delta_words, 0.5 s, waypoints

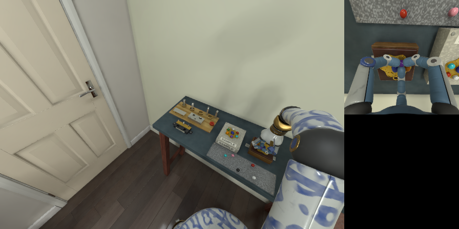R 483 592 358, -1 100 0, -42 0 91, 9, tips 0 -12 132, 11 6 133, -11 6 132. Base. Camera 647, 0 69 73, 100 0 0

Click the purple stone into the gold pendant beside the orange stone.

R left 1 down 16 near 1 tipaway 0 close 9t500516488i479488480m521488480 B500500500
